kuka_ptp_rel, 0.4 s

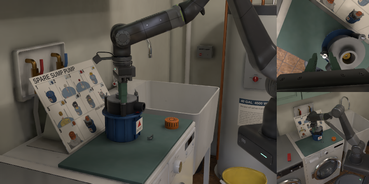R joints 9 43 67 0 71 -9, 623 -153 191, 0 0 -100, 0 -100 0, 32. Torso joints 503. Camera 855 976 530, -24 -93 -27, -97 25 -1

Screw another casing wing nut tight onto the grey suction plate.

PTP_REL {A1 0.50, A2 0.64, A3 0.17, A4 -0.19, A5 -0.95, A6 -0.90}
